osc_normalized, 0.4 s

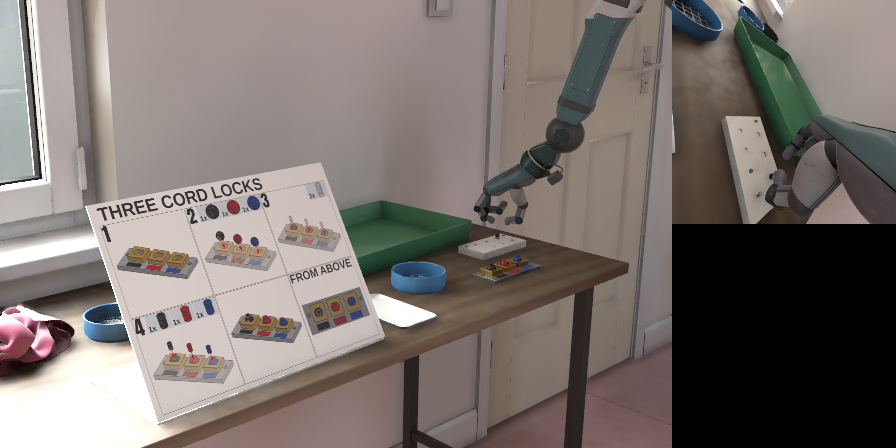R 553 -136 49, 3 -16 -99, 100 -9 4, 9, tips 17 30 106, 18 64 108, 6 43 74. Base. Camera 551 1752 563, 18 -95 -27, -98 -18 0

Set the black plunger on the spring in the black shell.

[0.036, -0.095, -0.098, -0.018, 0.008, -0.016, 0.81, 0.000, 0.000, 0.000, 0.000, 0.000, 0.000, 0.000, 0.000, 0.000, 0.000, 0.000, 0.000]
